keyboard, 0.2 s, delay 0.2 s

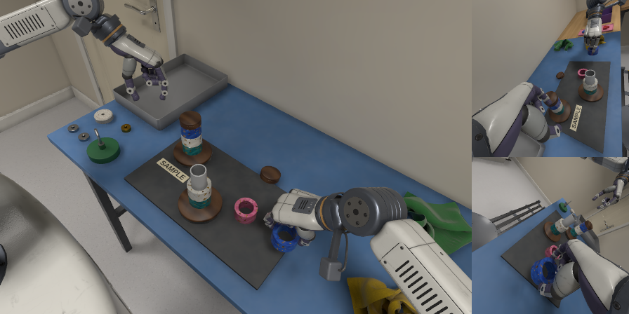R 135 560 297, 7 99 12, -86 0 51, 34, tips 15 13 124, 15 80 125, 6 44 66, -10 40 59, -21 40 53. L -184 442 587, 3 97 -24, -99 0 -11, 30, tips 15 -16 124, 15 -78 125, 6 -44 74, -10 -40 66, -21 -39 59. Camera 675, 4 74 67, 100 -5 0

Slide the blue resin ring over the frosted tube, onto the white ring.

R> a38 r25 w26 q9 x15
